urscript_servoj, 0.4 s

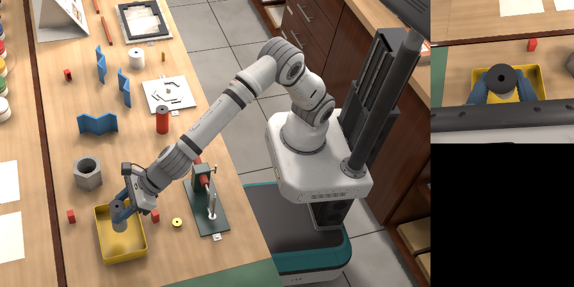R joints -34 32 86 -40 27 -125, 701 354 129, 69 11 -72, 16 -99 -1, 39. Torso joints 395. Camera 631 1062 1256, -15 -62 -77, -99 15 7
servoj([-0.5934, 0.5514, 1.4953, -0.6954, 0.4713, -2.1743])
rq_move(165)
set_torso([0.395])

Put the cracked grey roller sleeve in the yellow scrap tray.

servoj([-0.5937, 0.5821, 1.5372, -0.7995, 0.4183, -2.0589])
rq_move(254)
